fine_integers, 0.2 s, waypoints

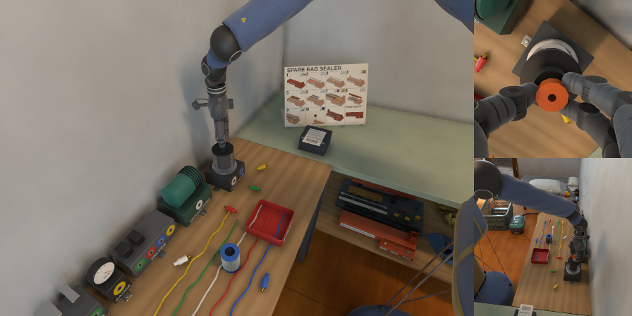R 885 -27 204, 0 0 -100, 60 -80 0, 21, tips 0 -26 176, 15 19 178, -15 17 178. Camera 399 528 725, 46 -61 -64, -82 -57 -5
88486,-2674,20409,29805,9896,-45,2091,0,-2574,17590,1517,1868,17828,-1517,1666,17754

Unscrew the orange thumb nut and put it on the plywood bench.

88439,-2735,20836,29500,10827,-45,700,0,-1087,17065,1517,592,17360,-1517,770,17356
